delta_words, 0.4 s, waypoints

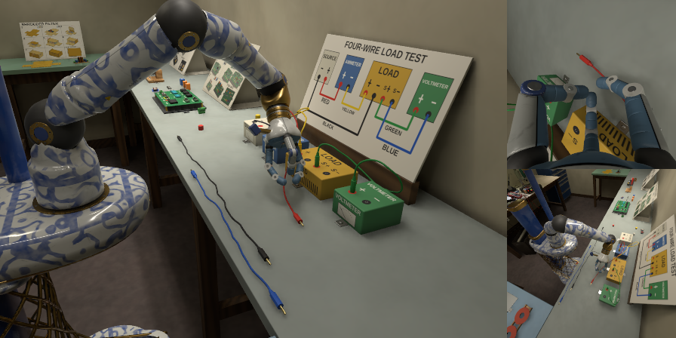R 87 406 811, 15 75 -64, -16 66 74, 15, tips 0 -13 127, 15 8 146, -15 8 146. Base. Camera 474, 0 43 91, 100 0 0

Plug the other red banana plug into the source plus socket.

R right 8 down 39 near 56 tipnear 12 ccw 3 tipright 2 open 1t500500500i500500500m499500500 B500500500
